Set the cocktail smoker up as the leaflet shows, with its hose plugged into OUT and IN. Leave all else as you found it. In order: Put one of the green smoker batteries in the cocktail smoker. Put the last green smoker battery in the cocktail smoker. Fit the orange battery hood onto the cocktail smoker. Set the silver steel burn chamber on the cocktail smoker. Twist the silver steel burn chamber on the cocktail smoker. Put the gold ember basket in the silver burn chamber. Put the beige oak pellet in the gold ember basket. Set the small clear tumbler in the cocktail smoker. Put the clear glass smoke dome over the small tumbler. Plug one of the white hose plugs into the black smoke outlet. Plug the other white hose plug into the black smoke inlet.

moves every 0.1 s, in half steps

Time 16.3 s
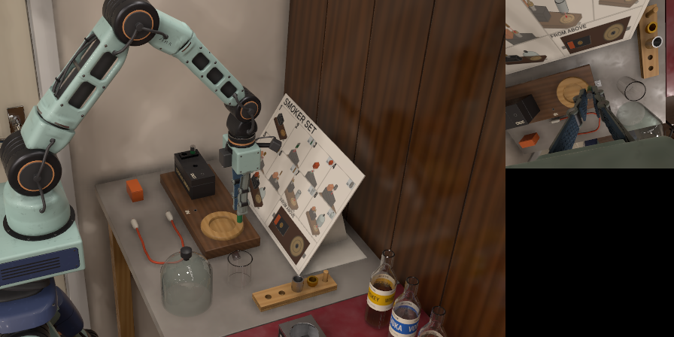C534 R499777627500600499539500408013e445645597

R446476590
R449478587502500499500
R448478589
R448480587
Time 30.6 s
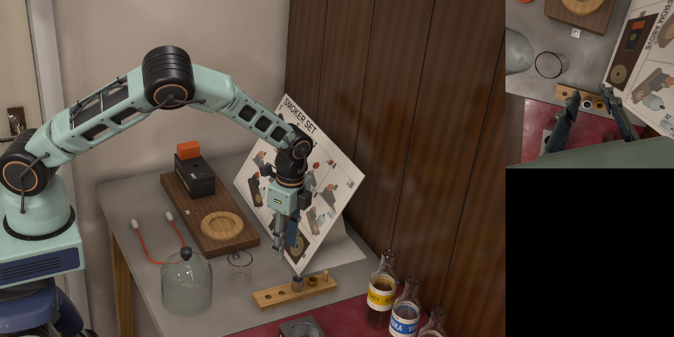C534 R529786594499600500552500585045e466662564

R541532439500436500500
R528534459500444500500
R514526477499460498500
R506512492499482498500
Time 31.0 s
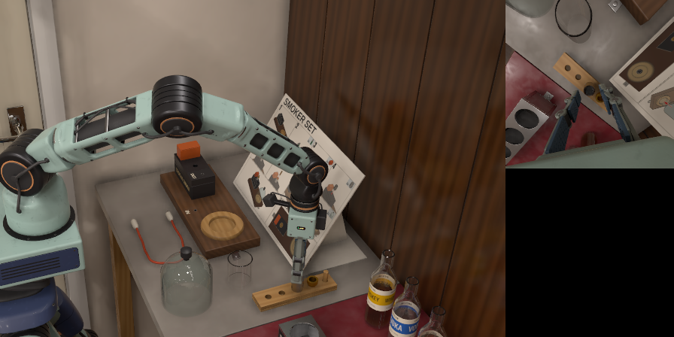C534 R535792584499600500514500599045e470671556

R502502499
R500500500
hold
R498510501e503508495
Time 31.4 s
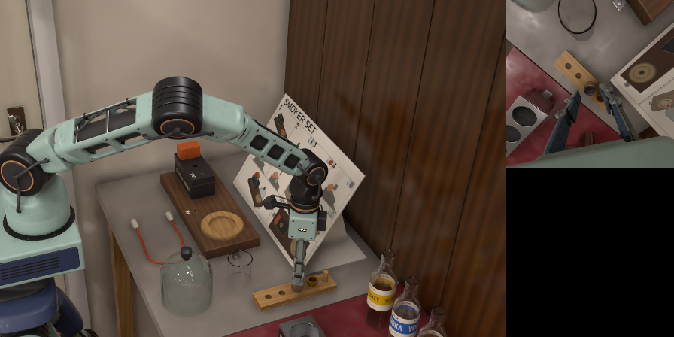C534 R536793584500600500512500599045e471671556

R498528499498498501500
R498536499
R498526501
R498514501499500498475
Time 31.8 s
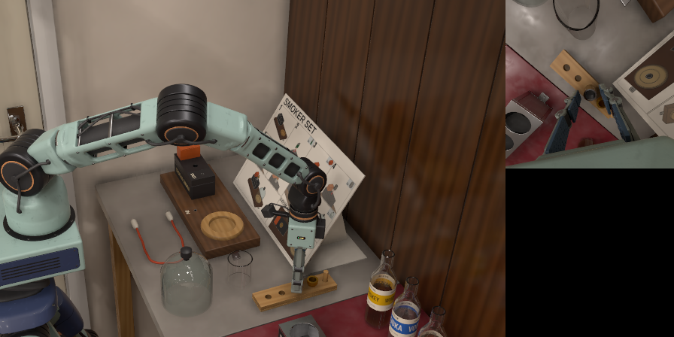C534 R535799584500600499511501599045e472675556

hold
hold
hold
hold
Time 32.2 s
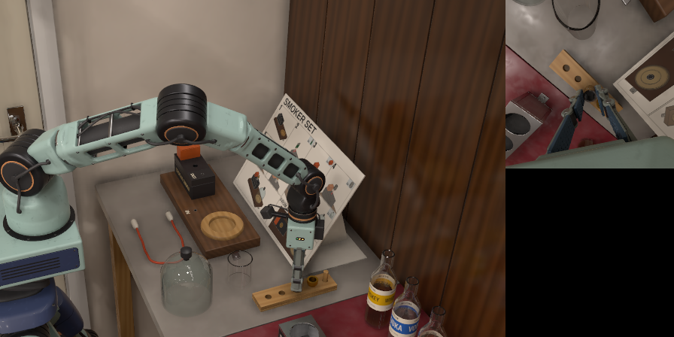C534 R535799584500600499511501599027e472675556

hold
R500488500500500500492
R500468500
R494458508500488500500
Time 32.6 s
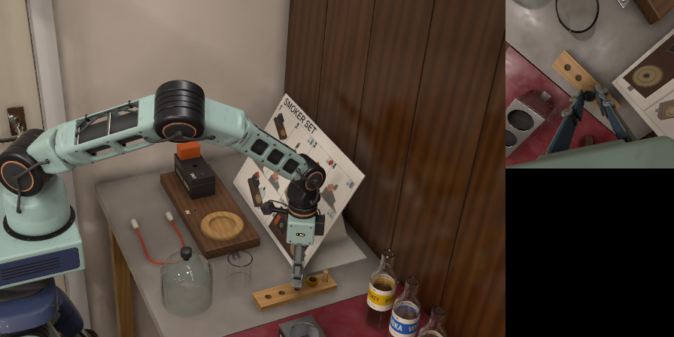C534 R535795584500600499510501599027e471673556

R484462525501464502500
R469472546501450502500
R453474569501450502500
R443472585500454500500
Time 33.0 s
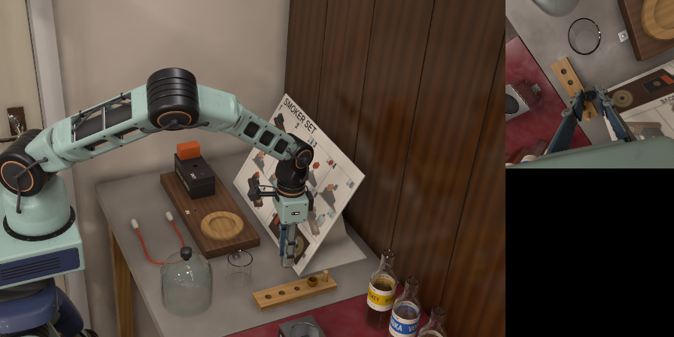C534 R528789594500600500479500598027e468667557

R441474587498462501500
R441478587501470502500
R438478590501472502500
R439478588501474502500
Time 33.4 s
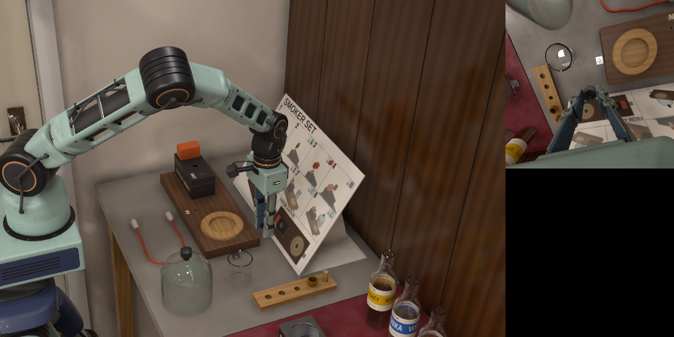C534 R514783616500600499453501588027e465661565

R440478589501476502500
R440480589501478502500
R437480588500480500500
R439480588500480500500
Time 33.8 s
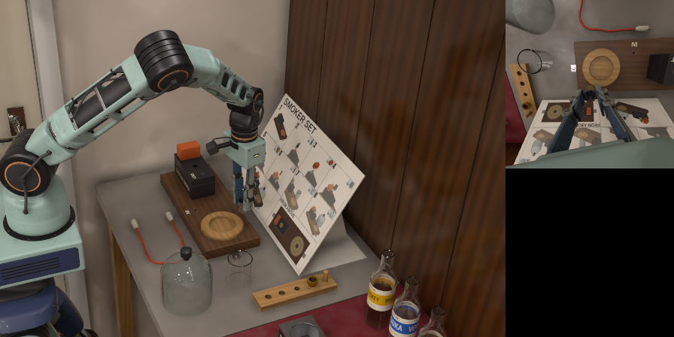C534 R502779633500600499441501580027e463657575

R440480589502478501500
R439482588502478501500
R439482588500478500500
R440482589500474500500
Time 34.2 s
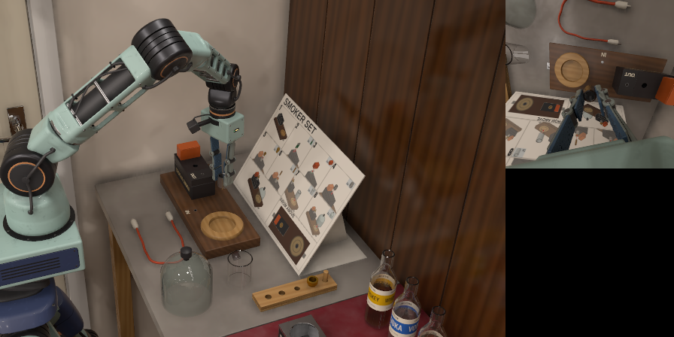C534 R489775653500600499428501569027e461656586

R440484589501470502500
R438484590501466502500
R439486588500460500500
R448490575502456499500
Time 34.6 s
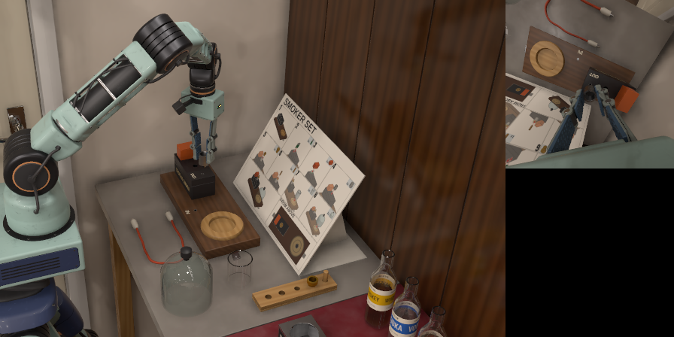C534 R474771674500600499410500544027e460659598

R460498557502452501500
R477510536501462502500e512526522
R492526515500482500500e514524513
R499526502
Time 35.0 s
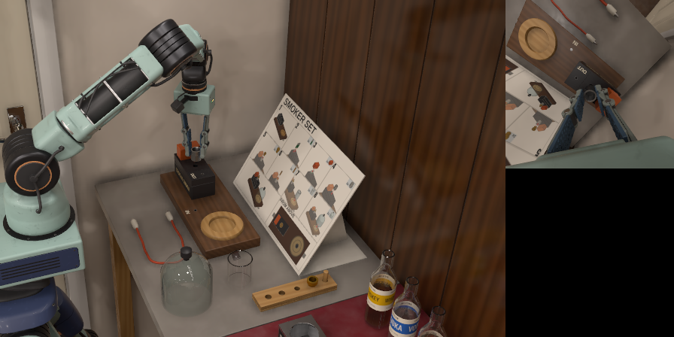C534 R470775681500600499403500523027e462664604

R499512498
hold
hold
R498502499502500501500
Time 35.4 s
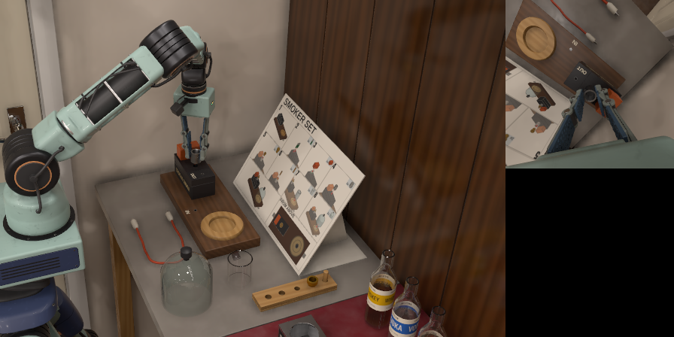C534 R470775681500600500403500523027e462664604

R495504495
R497504497
R500504500
R500512500
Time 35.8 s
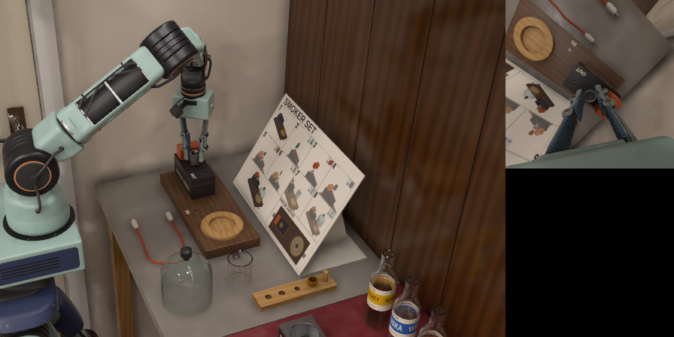C534 R470777680500600501403499523027e463664603

R500518500
R500514500
R499506498500500500500
hold
hold
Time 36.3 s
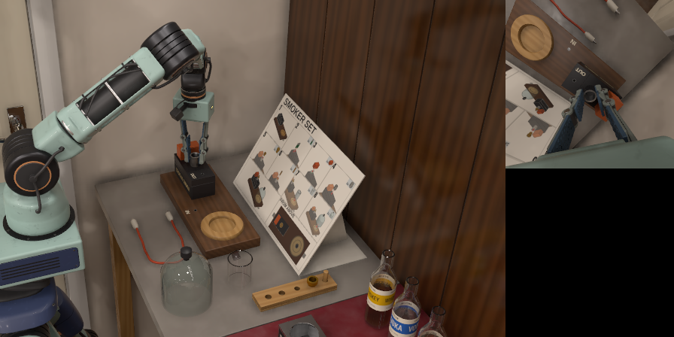C534 R470778680500600501403499523027e463665604

R499506498500548500500
R499506498502596499500
R499506498502614499500
R499506498502616499500
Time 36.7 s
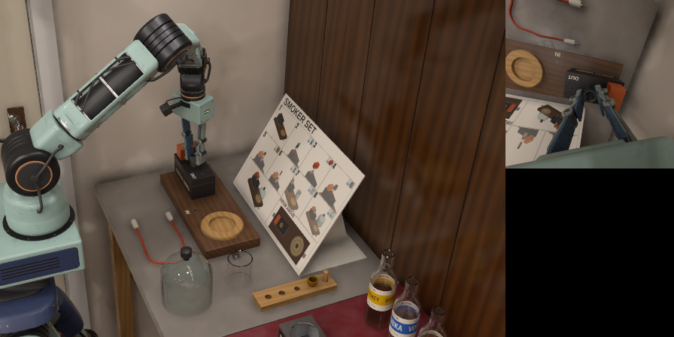C534 R470778681500600502430499572027e459661606

R499506498500614500500
R501504498500616500500
R501504496502616499500
R501504496502616499500
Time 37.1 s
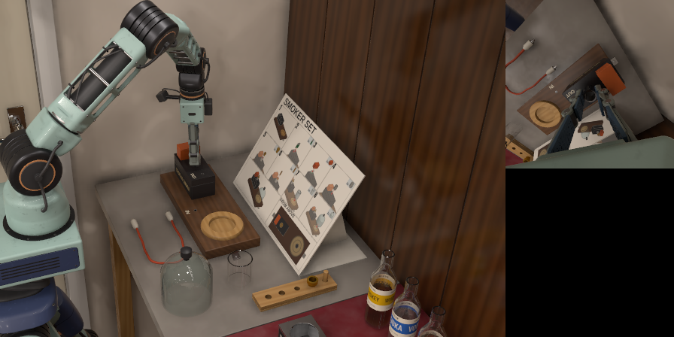C534 R469779681501600501509499600027e452657611

R501504496502616499500
R500504494500616500500
R500502494502616499500
R500502492501616498500
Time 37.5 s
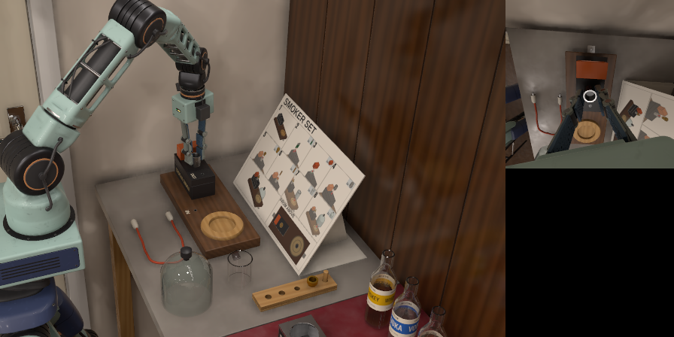C534 R470779681501600500574500567027e445654616

R498502492499618498500
R498502492499614498500
R495502491499616498500
R495502491499616498500
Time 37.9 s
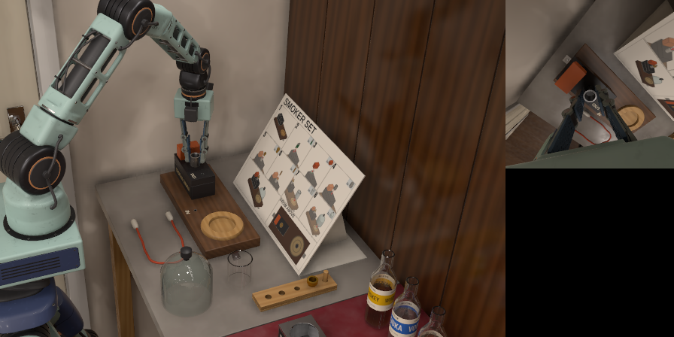C534 R470779681500600500597500476027e439652621

R493502491500616500500
R492502492498614501500
R492500492498616501500
R490500494499614502500
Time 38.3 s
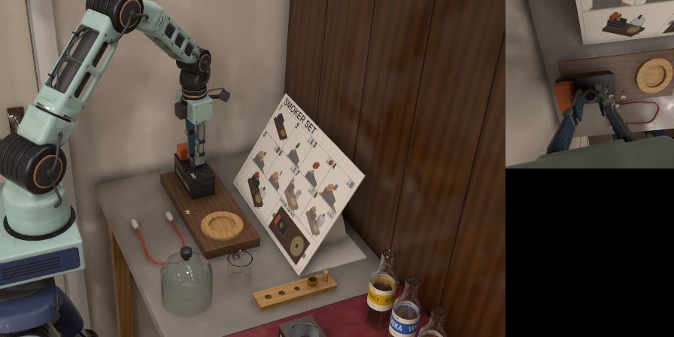C534 R471779681500600500544500410027e432652625

R490500494501614502500
R488500495501614502500
R489500497501618502500
R489500497501616502500
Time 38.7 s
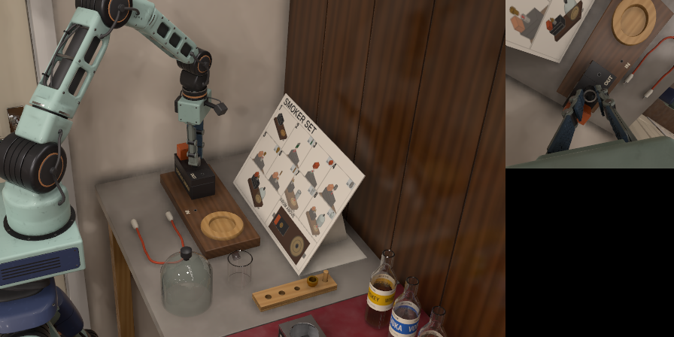C534 R471779680500600500460500408027e426652630

R487500499502614501500
R487500499502614501500
R487500499502614501500
R488500501502616501500
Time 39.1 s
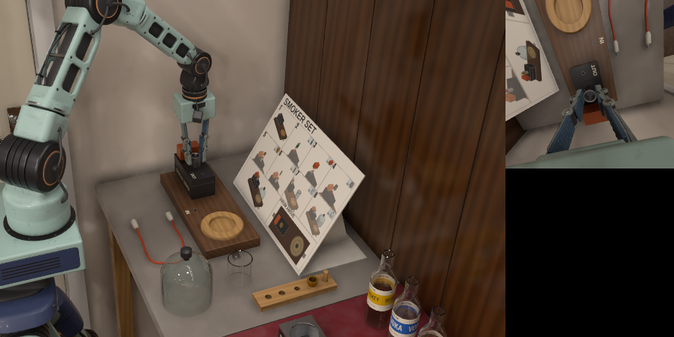C534 R471779680500600501404500471027e420653634

R488500501502614501500
R488500501502616501500
R488500503501614502500
R490500503501606502500e454522529
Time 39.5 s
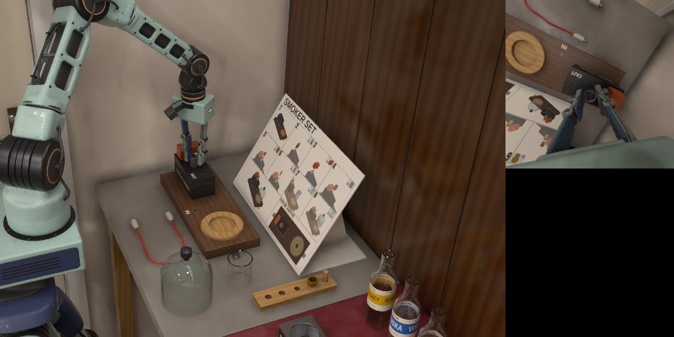C534 R470779680501600501416500554027e412655639

R490498503501566502500e463518523
hold
R490498503501504502500
hold
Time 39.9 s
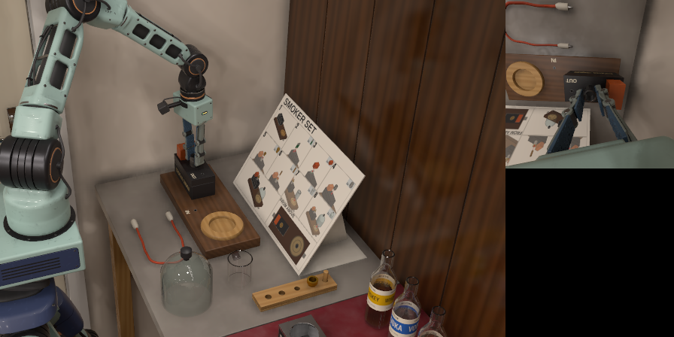C534 R470780680501600501435500576027e408658642

R490498503501500502510
R492498502501500502509
hold
R498500501
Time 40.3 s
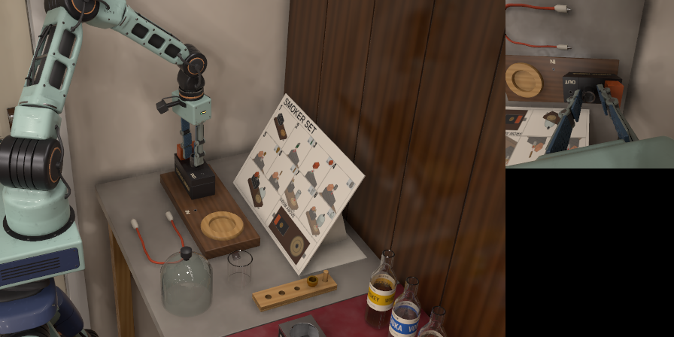C534 R469779680501600501435500576036e407657642

R500502500500494500500
R500500500500454500500
R500500500500412500500
R500500500500396500500
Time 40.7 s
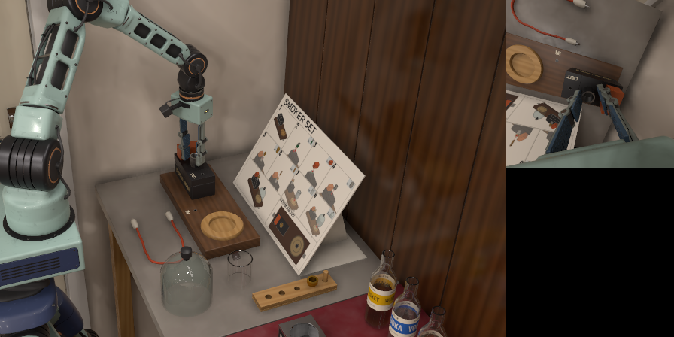C534 R469779680500600501413500550036e410656640

R500500500498392501500
R501500502498390501500
R499498502500390500500
R498498501501390502500
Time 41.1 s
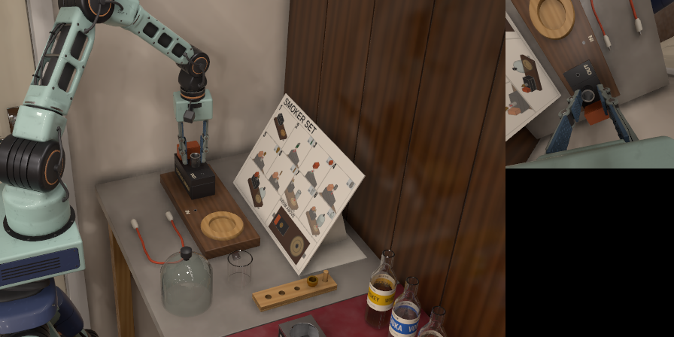C534 R469779680500600501405500470036e417653635

R500500500499392502500
R500500500498392501500
R500500500500390500500
R502500499500390500500
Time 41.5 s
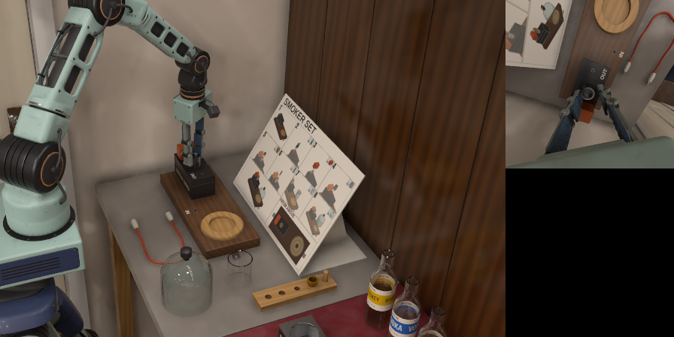C534 R469779680499600500448499415036e424652631

R502500499498390501500
R500500500498392501500
R500500500500394500500
R502500499500390500500
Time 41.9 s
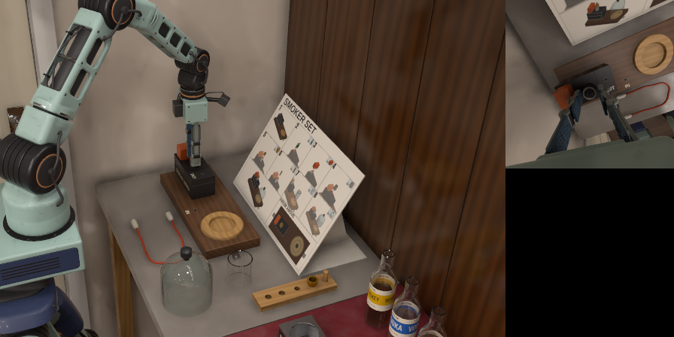C534 R469779681500600499537499407036e429652627

R501500498498390501500
R502500499498392501500
R500500500498390501500
R500500500498392501500
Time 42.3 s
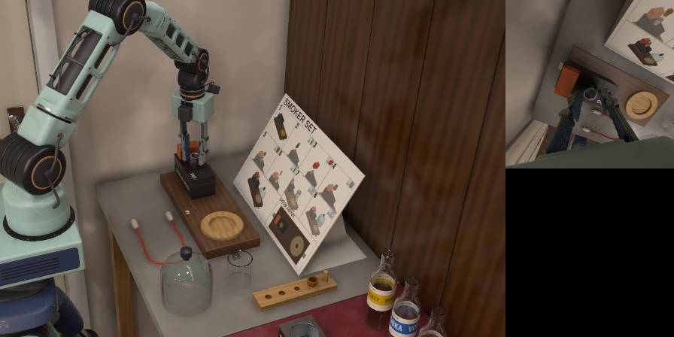C534 R469779680500600499594499466036e436652623

R500500500498394501500
R502500499498394501500
R502502499498392501500
R500502500498390501500
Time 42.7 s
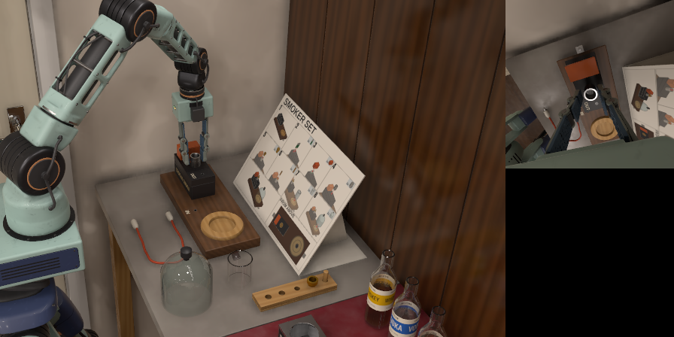C534 R470779680501600499589499546036e442653619

R500500500498390501500
R500498500498390501500
R502500499498394501500
R500502500498392501500
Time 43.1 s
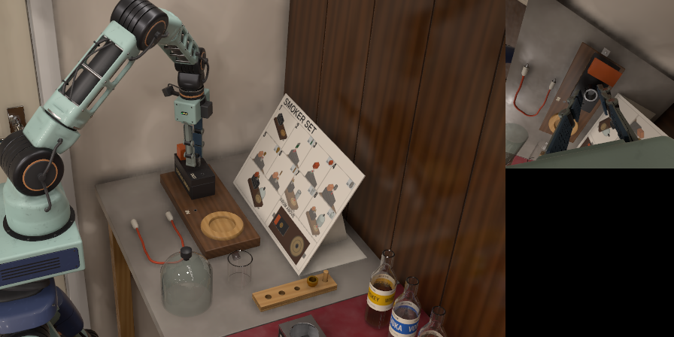C534 R470779681502600500527500596036e448655614

R500500500499390502500
R500500500499390502500
R502500499500400500500
R500502500500440500500
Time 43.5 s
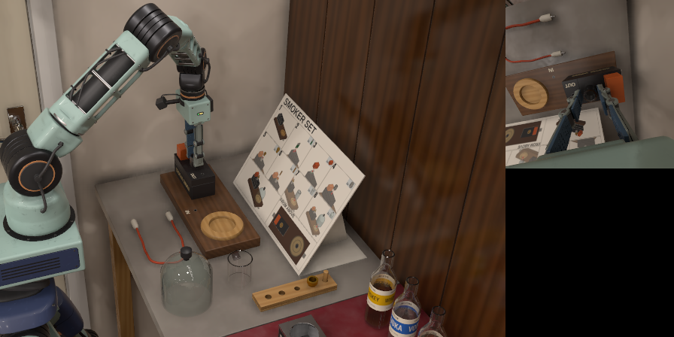C534 R470779681501600501456499590036e455659609

R500500500500478500500
hold
hold
R500500500500502500484
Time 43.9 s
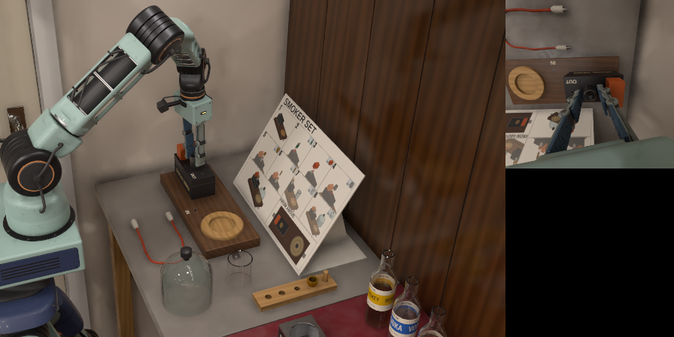C534 R470779680501600501440499580036e455659608

hold
hold
hold
hold
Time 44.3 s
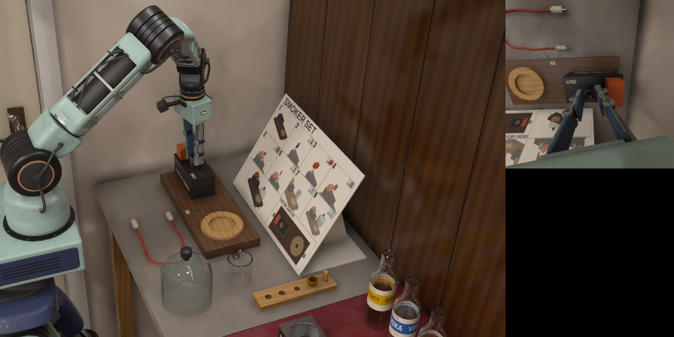C534 R470779681501600501441499580027e455659609

hold
R500500500500508500500
R500500500500546500500
R500500500502586499500
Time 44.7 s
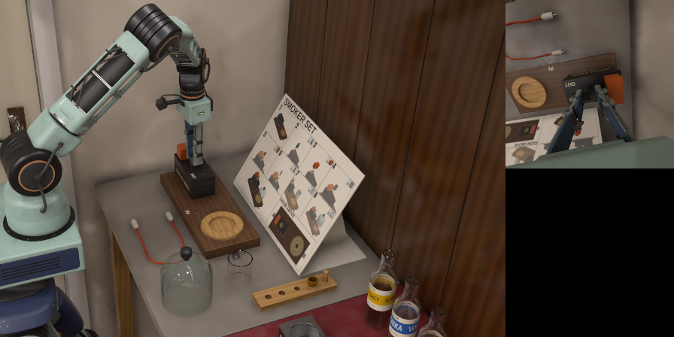C534 R469779681501600501462499592026e454658609

R500500500502606499500
R502500499502608499500
R501500498502610499500
R501498498502610499500
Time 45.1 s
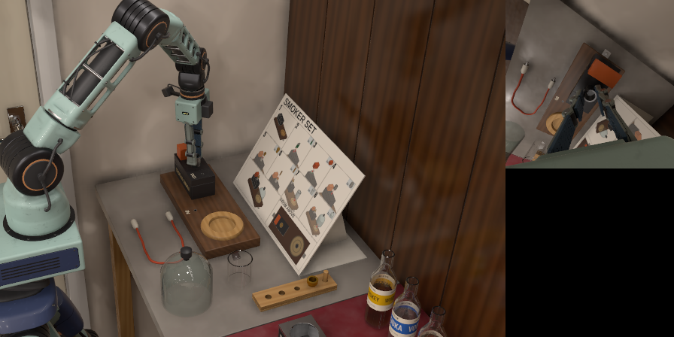C534 R470779681501600500542500591026e448655614

R501498498502608499500
R499498496501610498500
R499498496501608498500
R499498496501610498500
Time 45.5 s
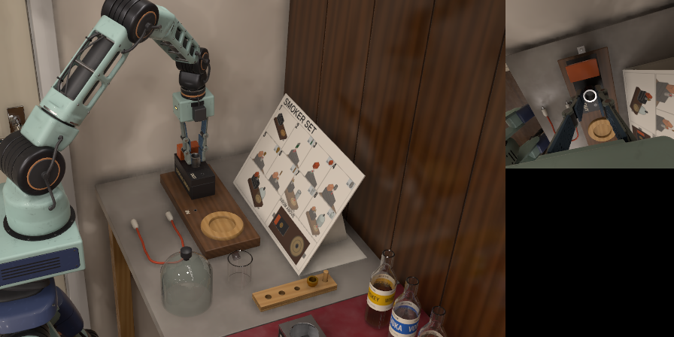C534 R470779681500600499595500530026e442653619

R498498494501612498500
R496498495501610498500
R496498495501610498500
R495498495499608498500
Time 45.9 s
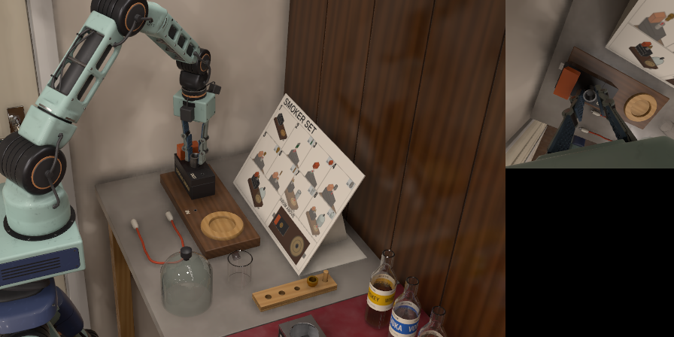C534 R470779681500600500586500449026e436652623

R495496495500610500500
R493496496500608500500
R493496498500610500500
R491496498501608502500
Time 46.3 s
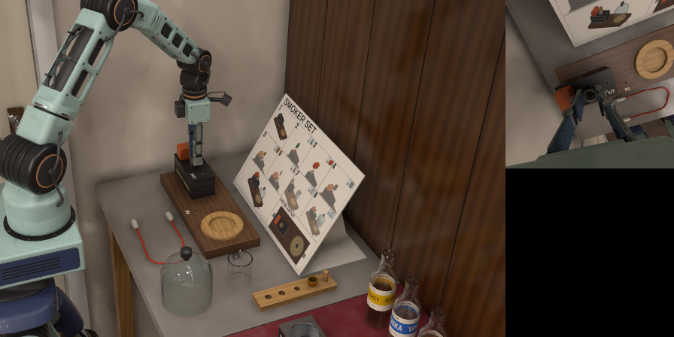C534 R471779681500600500522500402026e430652627

R491496498501610502500
R491496498501612502500
R490496501501610502500
R490496501501608502500
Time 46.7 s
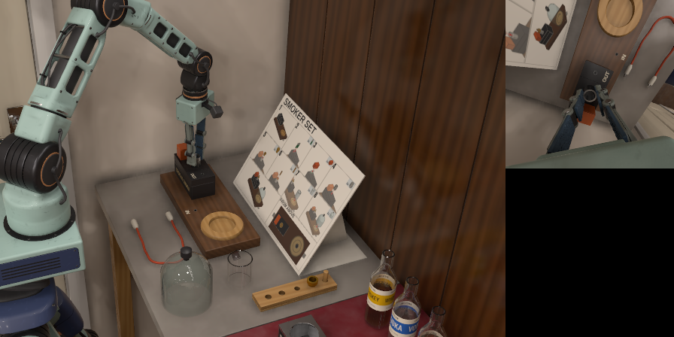C534 R471779680499600500442499419026e424653632

R490496501502610501500
R490496503502610501500
R490496503502610499500
R490496503502608499500
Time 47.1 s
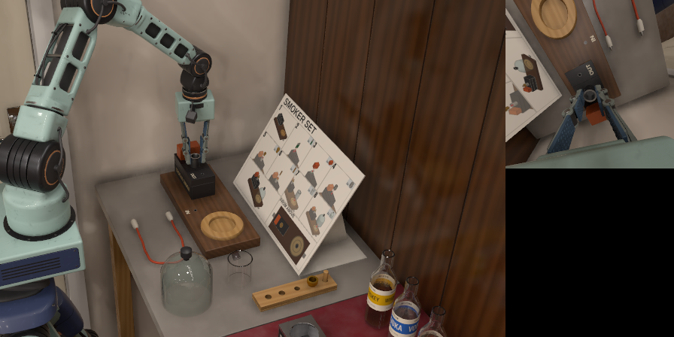C534 R471780680499600501401499489026e418654636

R491496505502608499500
R491496505502610499500
R491496505502610499500
R491496505502600499500e458518526
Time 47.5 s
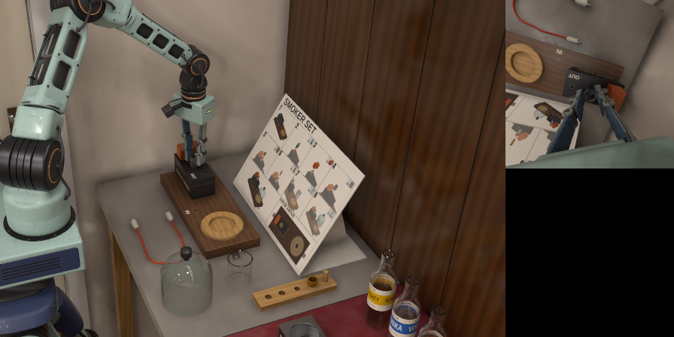C534 R470780680500600501424500565026e411656640

R493496504502562499500e466514520
R493494504500522500500
hold
hold
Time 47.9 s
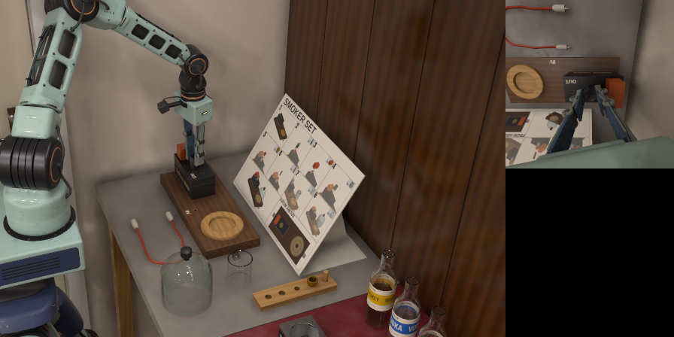C534 R470780680501600501438500579026e407659643

R493494504501498502510
hold
hold
R496500501500498500500
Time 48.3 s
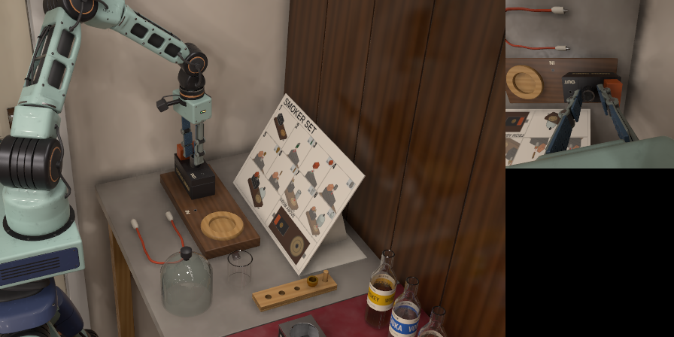C534 R470779681500600501438499578036e407658643

R500502500500490500500
R500502500500452500500
R500500500500412500500
R500500500500394500500
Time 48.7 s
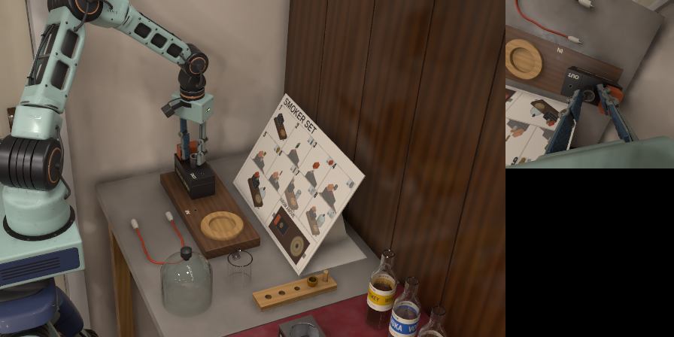C534 R470779680500600501410499544037e409657641

R500500500500390500500
R500500500500390500500
R502500499500390500500
R500500500498390501500
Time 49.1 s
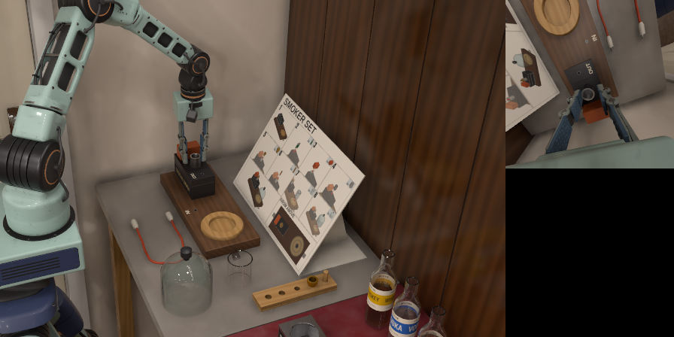C534 R470779681499600501408500462036e416654636

R500500500498388501500
R500500500500392500500
R501500498500390500500
R501500498498388501500
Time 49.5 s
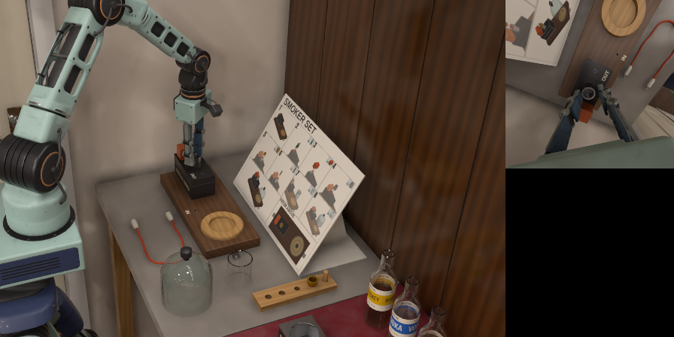C534 R470779681499600500456500410036e423652632

R502500499498390501500
R500502500498392501500
R500500500500392500500
R500500500500390500500
